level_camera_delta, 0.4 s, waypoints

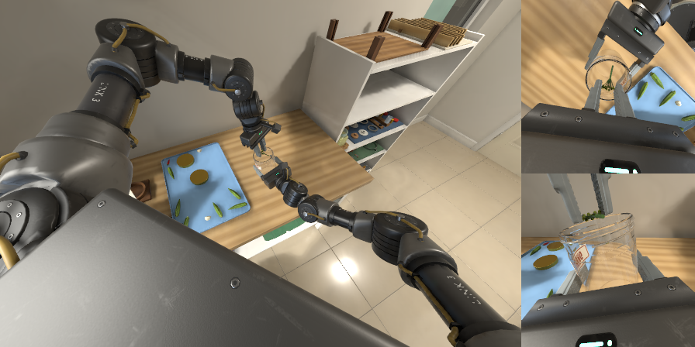R 16 580 489, -52 14 84, 82 -19 54, 82. L 2 499 480, 20 98 3, -60 15 -79, 23. Base. Head 26 53. Camera 721, 0 80 59, 100 0 0

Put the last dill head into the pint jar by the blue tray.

R500500500500500500488 L511560501500501500496
